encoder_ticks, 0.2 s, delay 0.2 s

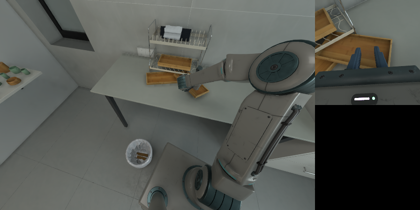R joints -4 30 40 118 76 -56 133, 591 219 915, 81 -18 -55, -26 -96 -6, 30. Torso joints 412. Base. Head 29 55. Camera -13 185 1413, 50 28 -82, 48 -88 0
2002,2391,2502,3389,2908,1408,3565,30,412,0,0,2048,2377,2671

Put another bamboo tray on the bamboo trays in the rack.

1964,2429,2477,3420,2995,1285,3694,30,412,0,0,2048,2375,2671
